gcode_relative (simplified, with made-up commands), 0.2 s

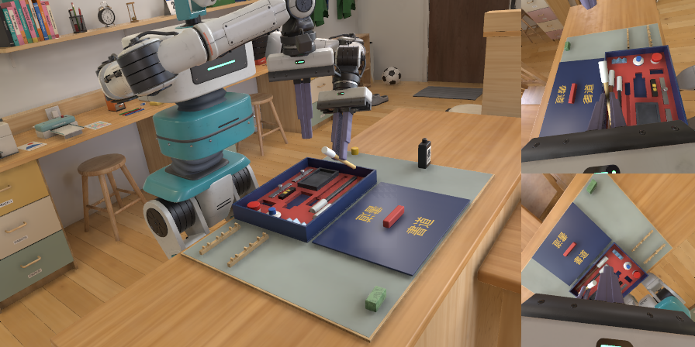R 470 -88 246, 0 -1 -100, -82 -57 1, 0. L 450 60 131, 19 -57 -80, -98 -16 -11, 9. Base. Camera 1000 -792 554, -64 66 -41, 75 65 -14

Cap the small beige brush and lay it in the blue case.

T2 G91 G1 X-9.3 Y-1.2 Z-6.9 A8.3 B1.3 C-1.2 S0.0
